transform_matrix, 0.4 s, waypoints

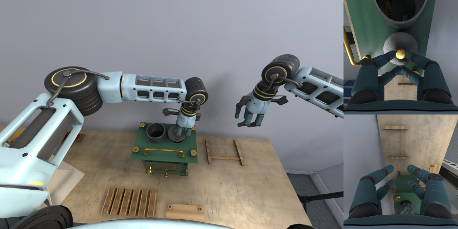R 453 -269 386, 0 0 -100, -100 0 0, 26, tips 19 -21 131, 19 21 131, -19 21 131, -19 -21 131. L 425 -22 323, -1 12 -99, 100 0 -1, 14, tips 19 14 130, 19 -16 130, -19 -5 127, -19 5 127. Base. Camera 132 3 785, 64 4 -77, 6 -100 0
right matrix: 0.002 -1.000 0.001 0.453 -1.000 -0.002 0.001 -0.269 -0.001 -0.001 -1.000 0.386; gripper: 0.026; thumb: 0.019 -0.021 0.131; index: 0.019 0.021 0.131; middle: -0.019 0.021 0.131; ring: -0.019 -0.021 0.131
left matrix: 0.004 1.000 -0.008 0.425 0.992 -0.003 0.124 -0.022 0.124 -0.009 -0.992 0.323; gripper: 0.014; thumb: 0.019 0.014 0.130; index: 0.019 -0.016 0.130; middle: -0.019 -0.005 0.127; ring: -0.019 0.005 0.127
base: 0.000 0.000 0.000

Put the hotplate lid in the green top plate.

right matrix: 0.002 -1.000 0.001 0.452 -1.000 -0.002 0.002 -0.269 -0.002 -0.001 -1.000 0.386; thumb: 0.019 -0.022 0.131; index: 0.019 0.022 0.131
left matrix: 0.004 1.000 -0.005 0.425 0.981 -0.003 0.194 -0.023 0.194 -0.005 -0.981 0.306; gripper: 0.000; thumb: 0.019 -0.004 0.122; index: 0.019 0.015 0.112; middle: -0.019 0.014 0.115; ring: -0.019 -0.014 0.115
